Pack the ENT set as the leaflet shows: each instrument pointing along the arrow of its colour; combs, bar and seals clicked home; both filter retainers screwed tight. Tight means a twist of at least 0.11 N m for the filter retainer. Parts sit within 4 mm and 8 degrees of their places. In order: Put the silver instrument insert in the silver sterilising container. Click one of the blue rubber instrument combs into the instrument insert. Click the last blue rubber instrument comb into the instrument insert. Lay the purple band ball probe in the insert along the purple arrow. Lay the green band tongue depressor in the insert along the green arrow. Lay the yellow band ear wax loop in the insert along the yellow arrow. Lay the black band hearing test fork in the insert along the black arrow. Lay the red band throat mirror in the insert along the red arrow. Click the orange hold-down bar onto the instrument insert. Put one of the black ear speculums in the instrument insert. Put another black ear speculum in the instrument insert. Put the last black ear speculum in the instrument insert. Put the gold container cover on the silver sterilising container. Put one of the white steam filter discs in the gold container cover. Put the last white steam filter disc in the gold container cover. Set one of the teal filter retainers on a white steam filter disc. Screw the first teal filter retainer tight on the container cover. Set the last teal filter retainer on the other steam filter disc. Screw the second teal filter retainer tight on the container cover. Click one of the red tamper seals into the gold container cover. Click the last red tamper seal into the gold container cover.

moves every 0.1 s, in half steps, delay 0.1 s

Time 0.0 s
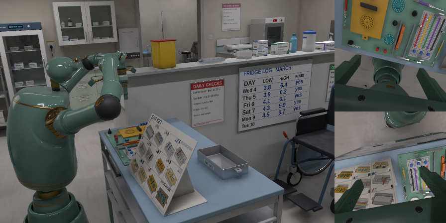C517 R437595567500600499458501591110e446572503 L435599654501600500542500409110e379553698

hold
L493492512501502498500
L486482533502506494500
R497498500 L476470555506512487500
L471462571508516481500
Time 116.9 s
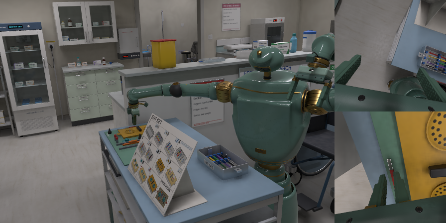C517 R438664715491598519537521409015e514602692 L623576501461589477450500586110e704567513

R502514501
R500506500499500502500
hold
hold
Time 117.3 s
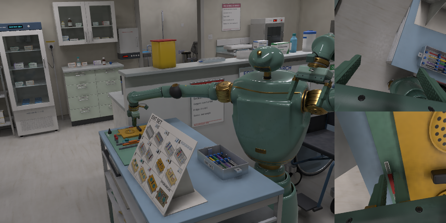C517 R438668715491598519537521409015e514603691 L623576501461589477450500586110e704567513

R500500500500500500485
hold
hold
hold
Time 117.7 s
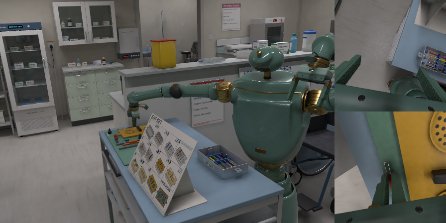C517 R438668715491598519537521409007e514603691 L623576501461589477450500586110e704567513

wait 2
R502462501
R504426495
R519412477498494499500
R536422455498486499500
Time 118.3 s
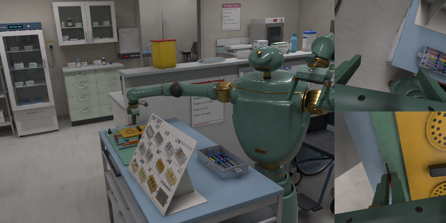C517 R438660715491598518537521409007e515601694 L623576501461589477450500586110e704567513

R554450433498480499500e552484573
R569480414497478497500e552494563
R575498404495474496500
R576502402495472496500
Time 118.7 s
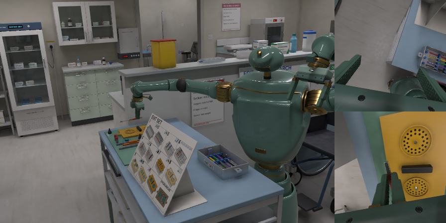C517 R448649702488598517548521415007e526597708 L623576501461589477450500586110e704567513

R576504402497470495500
R576504402497470495500
R575502404497468495500e512498510
R575502404495466496500e506502505
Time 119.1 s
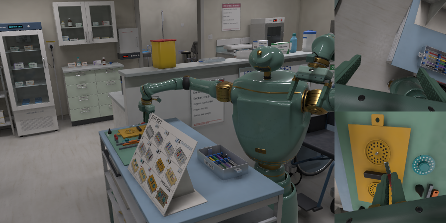C517 R464650682487598513565518426007e532595714 L623576501461589477450500586110e704567513

R575502404495464493500e498502499
R575502404495464493500e491500492
R574502405497464495500e484504487
R575502404497462495500
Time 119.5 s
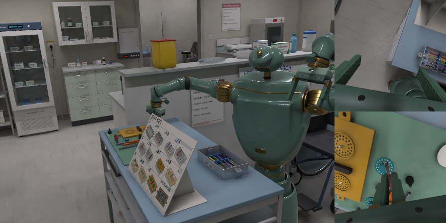C517 R479650662487599508582515444007e532595714 L623576501461589477450500586110e704567513

R574502405497462495500
R574502405498462496500
R575502404498462496500
R575502404499464494500
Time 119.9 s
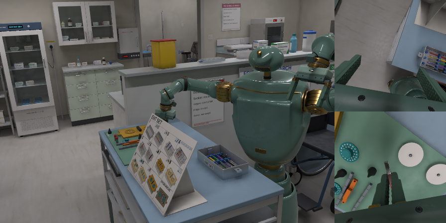C517 R494650642488599503594513468007e526596709 L623576501461589477450500586110e704567513

R577502405499464494500
R575502407499464494500
R577502405499464494500
R575500404498466496500e451516404
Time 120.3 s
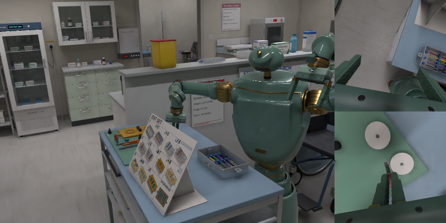C517 R510651623490600500599510493007e516599695 L623576501461589477450500586110e704567513

R575500404498468496500e457512391
R577500405498470496500
R577502405500470497500
R578502404500472497500
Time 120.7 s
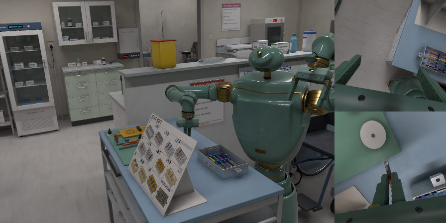C517 R525651603493600498598507517007e506602673 L623576501461589477450500586110e704567513

R575502407500476497500
R570502413500480497500
R555508432500484497500
R539514452498490499500
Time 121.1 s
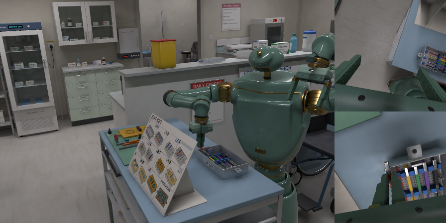C517 R541652584495600498594505534007e504603645 L623576501461589477450500586110e704567513

R520512475
R506506492498498499500
hold
hold
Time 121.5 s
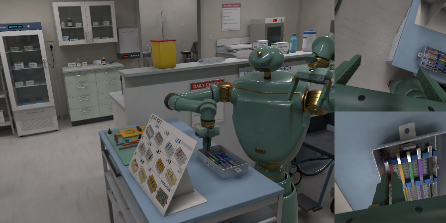C517 R546654577496600498592504539007e506605637 L623576501461589477450500586110e704567513

hold
hold
R500516500
R500534500
R502540501
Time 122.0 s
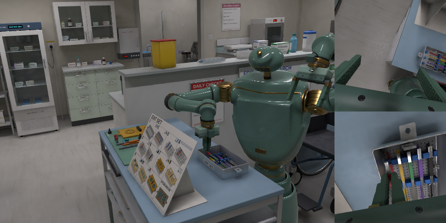C517 R546655577497600497592504539007e506606637 L623576501461589477450500586110e704567513

R502534501497500500500
R502524501
R500518503
R499514502
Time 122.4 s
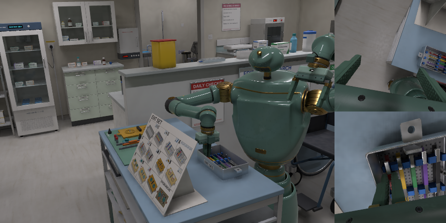C517 R546663577497600497592504539007e506611638 L623576501461589477450500586110e704567513

R500510500
hold
R502500501
hold
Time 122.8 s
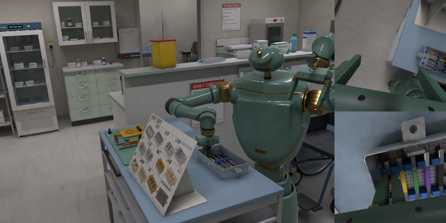C517 R546665577497600496592505539007e507613638 L623576501461589477450500586110e704567513

hold
R500500500500500500510
R500500500500500500505
hold
hold
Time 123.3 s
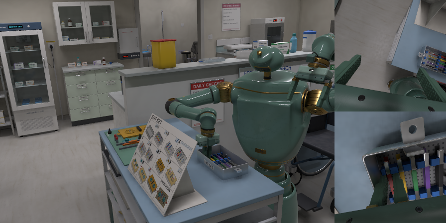C517 R546665577497600496592505539012e507613638 L623576501461589477450500586110e704567513

hold
hold
R502484501
R500466500
R500450500
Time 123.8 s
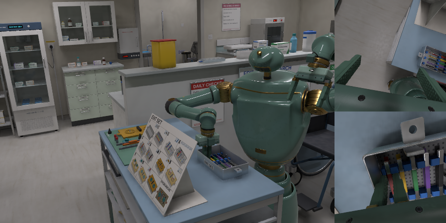C517 R546664577497600497592504539012e506612638 L623576501461589477450500586110e704567513

R496440505
R468438523501490498500
R436444544501478498516
R414468559501468498500
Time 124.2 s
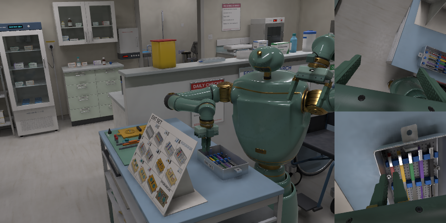C517 R543653578497600497591505541012e505604641 L624576500461589477450500586110e704567513

R404490564503462500500
R400500566503460500500
R402502567503458500500
R403502566503456500500
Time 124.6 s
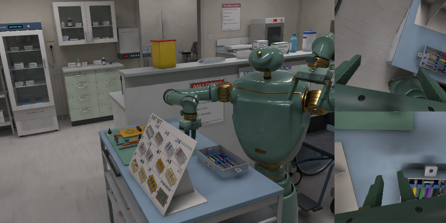C517 R524649591498600496577504563028e504604662 L623576501461589477450500586110e704567513

R406502565503454500500
R407502564502452501500
R407500564502452501500
R407500564502450501500
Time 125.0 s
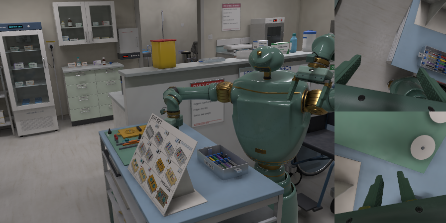C517 R504649604499600497553503585028e508604678 L623576501461589477450500586110e704567513

R406502563502450501500
R407502561502452501500
R408500562502452501500
R407500564502452501500
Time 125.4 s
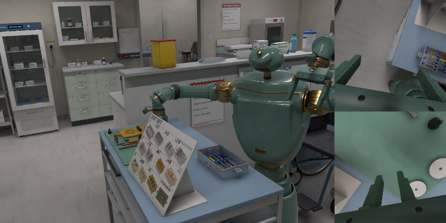C517 R485649617500600498520502598028e511603686 L623576501461589477450500586110e704567513

R404502564502454501500
R404502564502456501500
R403502563500458503500
R403504563500464503500
